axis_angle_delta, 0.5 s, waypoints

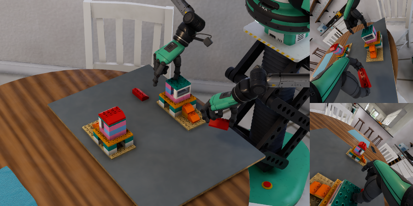R 512 -50 146, 12 1 -99, 99 0 12, 51, tips 13 2 124, 15 92 125, 6 44 74, -10 40 66, -21 39 59. L 467 186 104, 0 0 -100, -54 84 0, 59, tips 15 -9 124, 23 -83 125, 6 -83 125, -10 -43 56, -22 -42 52. Base. Camera 1376 1079 1162, -46 -64 -62, -81 58 1

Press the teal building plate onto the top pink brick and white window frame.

right position: 0.4 0.0 -0.1; rotation: 0.06 -1.00 -0.06 0.8; gripper: 5.1; thumb: 0.4 -0.1 0.0; index: 0.0 0.0 0.0; middle: 0.0 0.0 0.0; ring: 0.0 0.0 0.0; little: 0.0 -0.1 -0.1
left position: 0.3 0.0 -0.1; rotation: 0.10 0.99 0.02 0.2; gripper: 4.4; thumb: 0.1 -1.4 -0.1; index: -0.1 0.8 -0.1; middle: 0.0 0.5 -0.1; ring: 0.0 0.0 0.0; little: 0.0 0.0 -0.1
base: 0.0 0.0 0.0
